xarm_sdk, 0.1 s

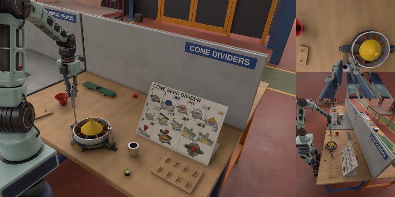R 412 174 1080, -1 1 -100, 25 -97 -1, 19. Base. Camera -275 -724 1714, 72 46 -52, 56 -83 5
arm.set_servo_cartesian([411.7, 174.3, 1079.8, -179.2, 0.3, 14.6])
arm.set_gripper_position(116)
base.move(0.0, 0.0, 0.0)

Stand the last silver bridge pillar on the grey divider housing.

arm.set_servo_cartesian([411.7, 174.3, 1063.8, -179.2, 0.3, 14.6])
arm.set_gripper_position(61)
base.move(0.1, 0.0, 0.0)
